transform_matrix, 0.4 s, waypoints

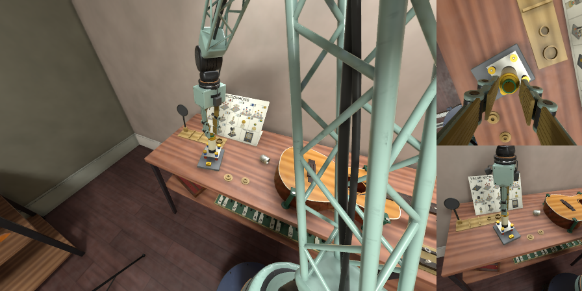R 686 189 194, 0 0 -100, 58 -81 1, 40. Base. Head -5 42. Camera 64 204 653, 74 -6 -67, -8 -100 0
matrix: 0.812 0.584 0.004 0.686 0.584 -0.812 -0.004 0.189 0.002 0.006 -1.000 0.194; gripper: 0.040
base: 0.000 0.000 0.000
head: -0.080 0.733

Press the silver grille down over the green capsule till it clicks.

matrix: 0.800 0.584 -0.138 0.675 0.576 -0.812 -0.096 0.134 -0.168 -0.002 -0.986 0.208; gripper: 0.061
